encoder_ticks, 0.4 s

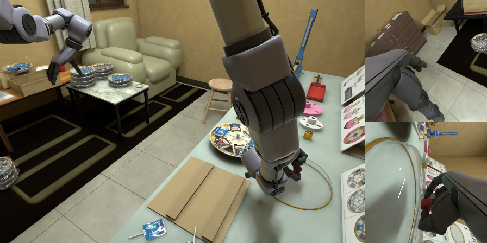R joints -23 25 42 -91 -46 109, 141 -647 47, -21 -78 -59, 89 -40 23, 10, tips 15 30 109, 23 66 110, 5 44 74, -11 40 66, -27 38 60. L joints 39 -3 52 147 105 -63, 568 236 210, 8 -2 -100, 49 -87 6, 96, tips 15 12 123, 26 -105 124, 5 -106 125, -16 -106 122, -40 -102 103. Torso joints 669. Base. Camera -368 -214 572, 84 -5 -54, -5 -100 3
1786,2337,2522,1018,1530,3286,10,15,30,109,23,66,110,5,44,74,-11,40,66,-27,38,60,2497,2015,2636,3715,3245,1336,96,15,12,123,26,-105,124,5,-106,125,-16,-106,122,-40,-102,103,669,0,0,2048

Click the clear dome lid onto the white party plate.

1780,2338,2531,1025,1529,3279,0,16,36,106,22,57,106,5,44,70,-11,40,62,-27,38,57,2497,2015,2636,3715,3245,1336,96,15,12,123,26,-105,124,5,-106,125,-16,-106,122,-40,-102,103,669,0,0,2048
